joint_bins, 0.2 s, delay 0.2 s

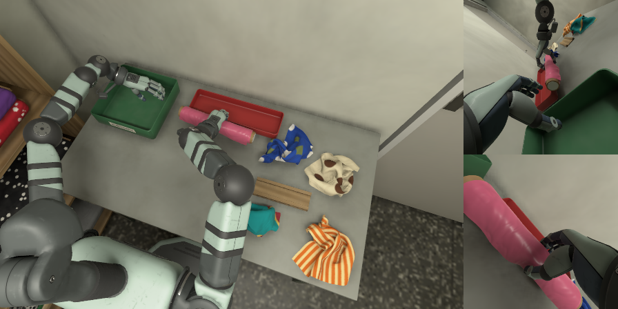R joints 125 -1 50 87 52 15 0, 620 -17 75, 24 -2 -97, 97 -5 24, 44, tips 13 13 105, 18 69 105, 3 69 105, -10 69 102. L joints 109 37 52 48 10 -74 -100, 622 241 116, 7 -34 -94, -17 92 -34, 70, tips 12 2 104, 18 -81 106, 3 -81 105, -11 -81 102. Torso joints 592. Base. Camera 149 -250 957, 39 15 -91, 34 -94 -1

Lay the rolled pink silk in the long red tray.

123 125 124 98 123 101 108 93 128 128 128 128 128 128 128 128 128 128 128 128 128 128 128 128 128 128 128 220 128 128 128 128 128 128 128 128 128 128 128 128 128 128 128 128
